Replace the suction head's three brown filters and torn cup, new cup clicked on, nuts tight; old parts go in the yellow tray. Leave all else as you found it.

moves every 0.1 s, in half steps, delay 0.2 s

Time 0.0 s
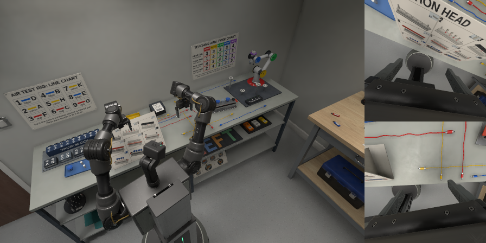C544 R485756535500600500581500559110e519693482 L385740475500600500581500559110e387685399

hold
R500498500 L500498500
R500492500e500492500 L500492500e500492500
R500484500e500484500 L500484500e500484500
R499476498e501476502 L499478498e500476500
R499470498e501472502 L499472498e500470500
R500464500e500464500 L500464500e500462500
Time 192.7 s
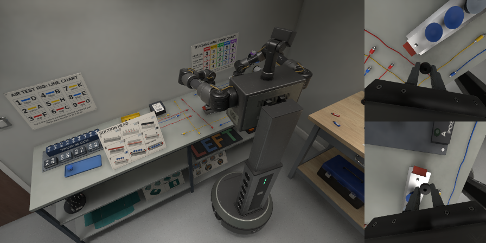C544 R595784615500600499577500436025e644678606 L534785590500600500589500455026e492691555

R499500504500494500500 L491496540501424501500e519508509
R501500501 L495496530500444500500
L497498519500464500500
L499500507501484501500
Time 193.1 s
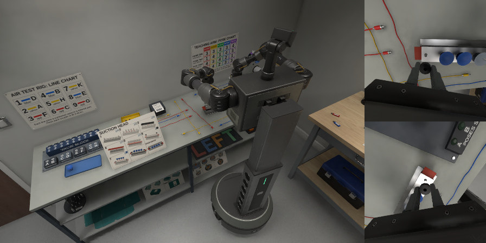C544 R593784620500600500586500450025e641677606 L532784599500600500599500513026e496693557

hold
hold
hold
hold
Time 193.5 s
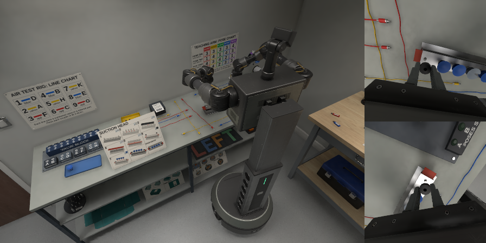C544 R593784619500600500586500450025e641677606 L532784601499600500596501530026e497694557

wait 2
R501522499 L499520499
R501542499 L499542499
R500548500 L500548500
R499536501 L501536501
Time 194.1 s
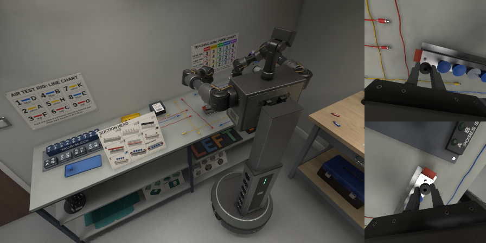C544 R593785619500600500586500450025e641678606 L532785601499600500596500529026e497694557

R500520500 L501520499
hold
hold
L500498500
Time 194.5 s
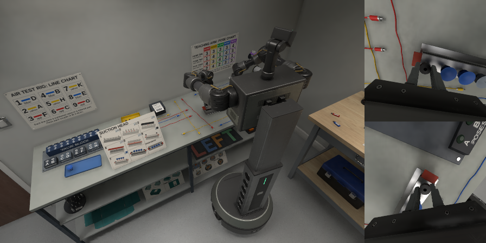C544 R593793620500600500586500450025e639684605 L532793601499600500596501529026e499700557

hold
R500500500
R500502500 L500502500
R500504500 L500504500
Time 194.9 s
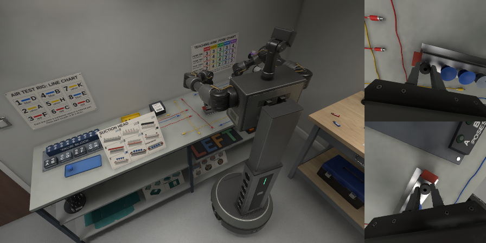C544 R593793619500600500586500450025e639684605 L532793601499600500596501529026e499699557

R501506499 L500506500
R500510497 L500508500
R501514499 L500510500
R500500500 L500500500
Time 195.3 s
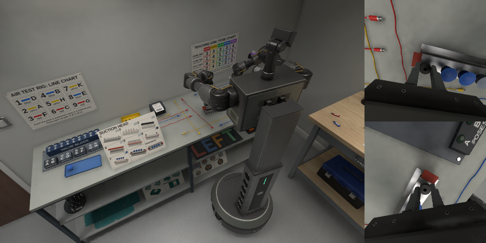C544 R593793620500600501586500450025e639684605 L532793601499600500596501529026e499700557

hold
hold
hold
L500498500
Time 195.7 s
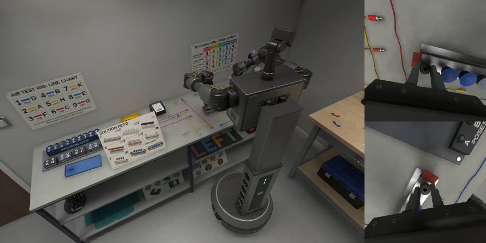C544 R593793620500600500586500450025e639684605 L532794601499600500596501529026e499700557

hold
L500500500
L500504500
L501508499
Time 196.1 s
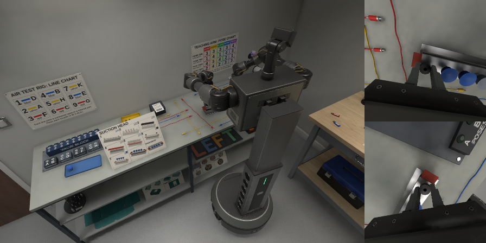C544 R593793619500600500586500450025e639685605 L532794601499600500596501529026e499700557

L501510499
L501514499
hold
R500500500
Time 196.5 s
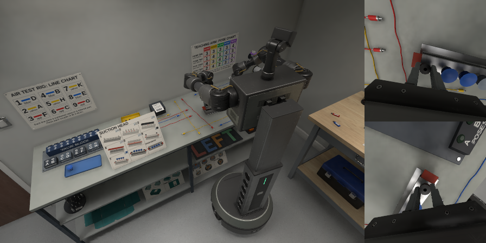C544 R593793619500600500586500450025e639684605 L532795601499600500596501529026e500701557

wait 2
R500500500
R500502500
R500504500
R500506500
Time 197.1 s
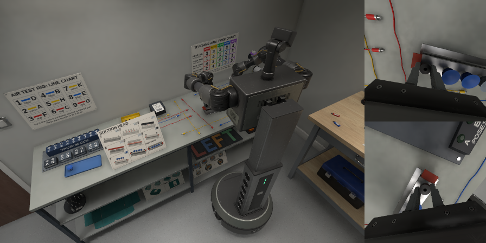C544 R593793619500600500586500450025e639684605 L532796601499600500596501529026e500701557

R500506500
R500508500
hold
R501504501
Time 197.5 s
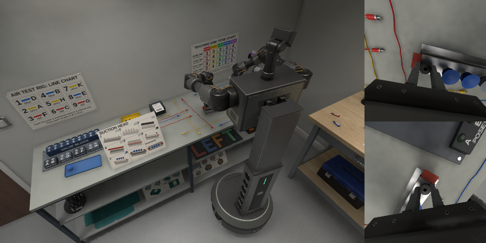C544 R593794619500600500586500450025e639685605 L532796601499600500596501529026e500701557

R501504501
R501506501 L501502501
R501506501
R501508501
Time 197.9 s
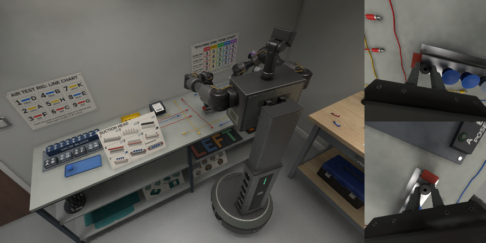C544 R593795619500600500586500450025e639686605 L532796601499600500596501529026e500701557

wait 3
R503506503
hold
R503506500
R501506499
R500508500
R500508503
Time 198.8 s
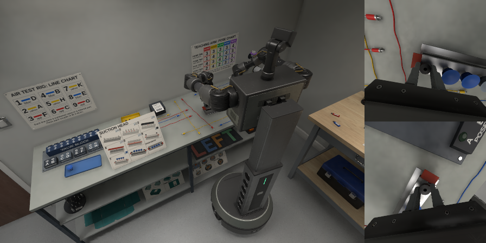C544 R593795619500600500586500450025e639686605 L532796601499600500596501529026e500702557

R499506501
hold
R502506504
hold
R502508504
hold
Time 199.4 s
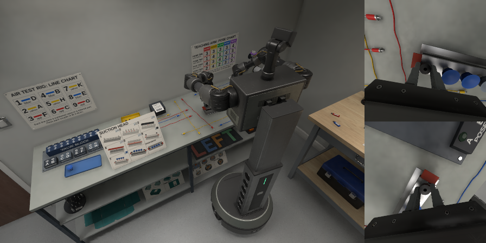C544 R593795619500600500586500450025e638686605 L532796601499600500596501529026e500702557

R504506504
R506506502
hold
R504508501
R506508500
hold
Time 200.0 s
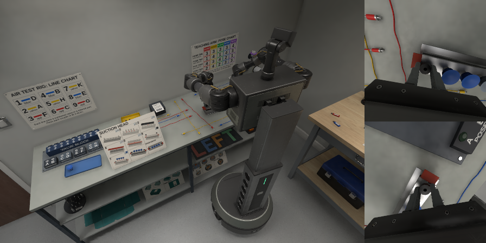C544 R593795619500600500586500450025e639686605 L532796601499600500596501529026e500701557

R504506498
R503508497
R501508496
hold
R500508497
R497508497
hold
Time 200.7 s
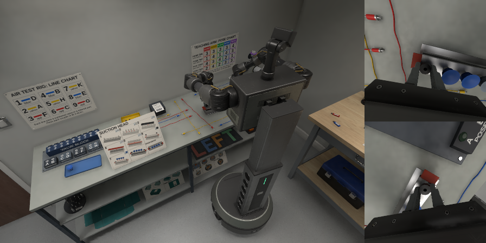C544 R593795619500600501586501450025e639686605 L532796601499600500596501529026e500701557

R496506499
hold
R496508502
R495506503
hold
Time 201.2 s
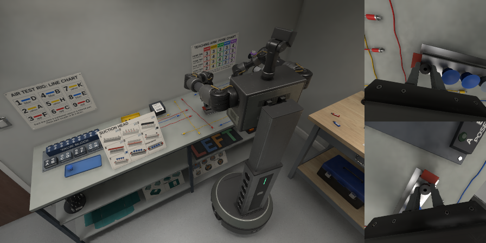C544 R593795619500600501586500449025e638686605 L532796601499600500596501529026e500702557

R496506507
hold
R499506507
hold
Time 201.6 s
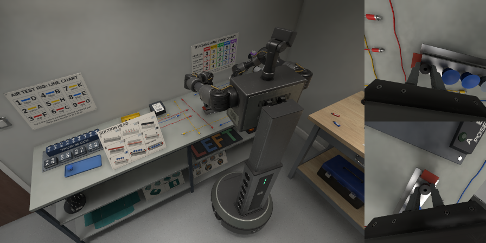C544 R593795619501600500586499450025e638686605 L532796601499600500596501529026e500702557

R500506506
R500506503
R501506501501502501500
R501506499 L500502500499498499500
R503506497
hold
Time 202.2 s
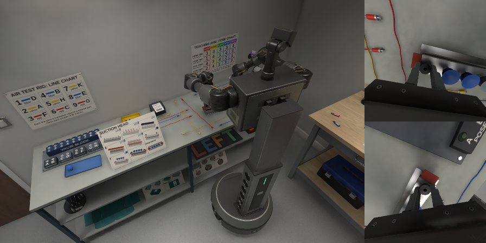C544 R593795619500600500586500449025e638686605 L532796601499600500596501529026e500702557

R503508497
hold
R505508494
hold
R505508491
R506508490
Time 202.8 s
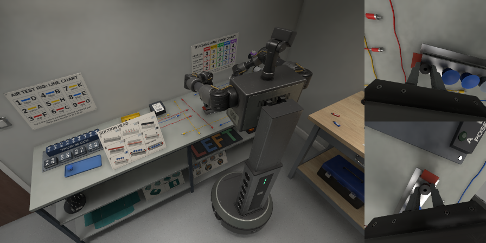C544 R593795619499600501586501449025e639686605 L532796601500600500595500530026e500702557

R506508487
R506508484
R503508487
R502508491
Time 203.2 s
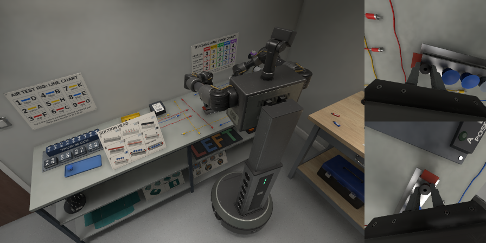C544 R593795619499600502586502449025e639686605 L532796601500600500595500530026e500701557

R501508496499500499500
R500508497
R500504500
R500502500 L501502501
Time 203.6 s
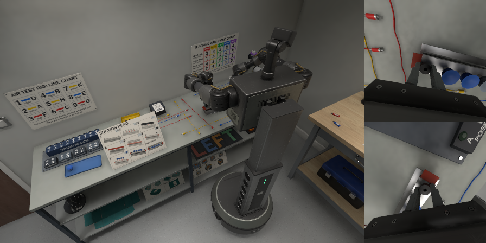C544 R593795619499600502586502449025e639686605 L532796601500600500595500530026e500702557

R500502503
R500504503
hold
R500506500 L501502501500500500500
R497506500
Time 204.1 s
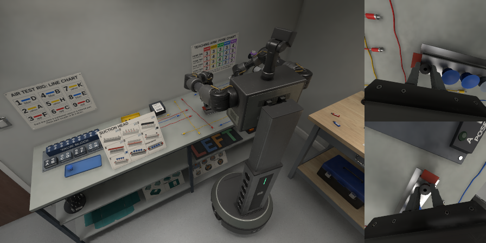C544 R593795619500600502586501448025e639686605 L532796601500600500595500530026e500702557

R496506502
R494508500
R493506499
R492506500
R489506501500498503500
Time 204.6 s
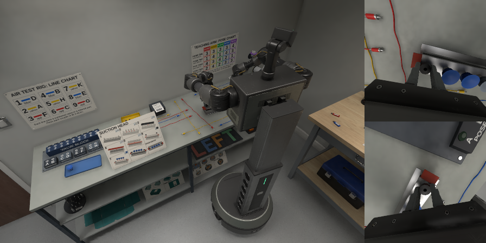C544 R593795619500600502586501448025e638686605 L532796601500600500595500530026e500702557

R486506501
R483506501
R483506504
R487506502500500503500
R493506502500500500500
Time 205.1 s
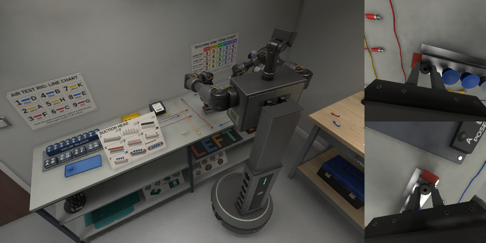C544 R593795619501600501586500449025e638686604 L532796601499600500595501530026e500702557

R497504500
R499502499
R501500499
R503498497500500500500
